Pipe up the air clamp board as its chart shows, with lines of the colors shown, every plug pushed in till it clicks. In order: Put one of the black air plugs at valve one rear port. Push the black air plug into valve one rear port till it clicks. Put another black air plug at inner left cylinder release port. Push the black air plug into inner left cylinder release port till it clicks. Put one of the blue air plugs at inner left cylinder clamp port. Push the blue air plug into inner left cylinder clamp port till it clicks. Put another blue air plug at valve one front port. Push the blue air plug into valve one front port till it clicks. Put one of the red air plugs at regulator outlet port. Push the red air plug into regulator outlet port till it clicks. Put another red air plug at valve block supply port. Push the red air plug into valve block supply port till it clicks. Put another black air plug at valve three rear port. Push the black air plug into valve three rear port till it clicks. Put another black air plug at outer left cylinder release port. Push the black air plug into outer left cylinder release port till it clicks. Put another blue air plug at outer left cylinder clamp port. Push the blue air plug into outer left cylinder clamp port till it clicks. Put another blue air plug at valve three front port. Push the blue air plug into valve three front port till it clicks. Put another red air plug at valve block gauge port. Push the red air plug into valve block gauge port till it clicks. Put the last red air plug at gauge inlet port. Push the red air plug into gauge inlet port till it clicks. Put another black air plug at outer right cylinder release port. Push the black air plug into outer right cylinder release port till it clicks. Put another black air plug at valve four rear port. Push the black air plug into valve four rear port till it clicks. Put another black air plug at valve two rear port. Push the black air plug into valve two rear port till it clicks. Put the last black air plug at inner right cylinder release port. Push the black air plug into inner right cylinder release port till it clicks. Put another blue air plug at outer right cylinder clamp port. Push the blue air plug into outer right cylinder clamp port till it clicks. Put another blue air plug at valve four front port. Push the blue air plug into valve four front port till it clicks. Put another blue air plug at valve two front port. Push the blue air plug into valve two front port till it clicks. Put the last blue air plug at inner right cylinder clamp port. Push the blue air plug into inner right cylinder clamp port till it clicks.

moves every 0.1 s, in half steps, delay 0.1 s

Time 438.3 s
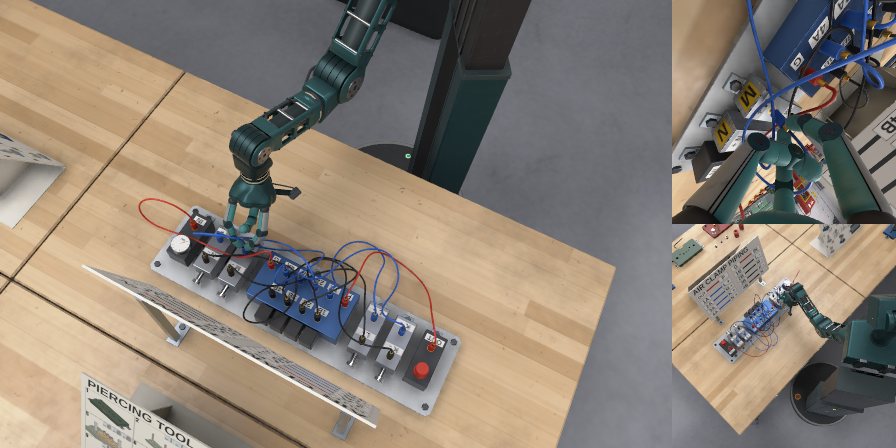C564 R459786379482573434480432430017t500529605i509505653m491505652e507741454

R502518499
R502522501
R502526501
R504528501
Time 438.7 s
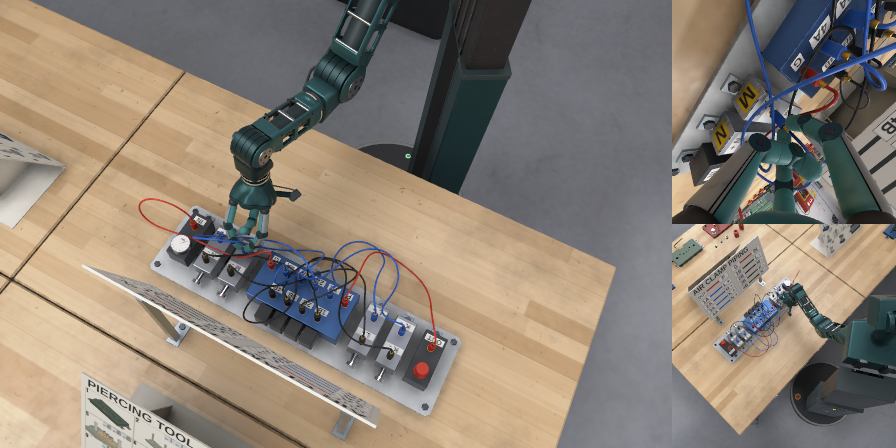C564 R459787378481572433481431430017t500530605i509505652m491505652e508741455

R504526501
R504520501
Rt500500501
Rt500500502
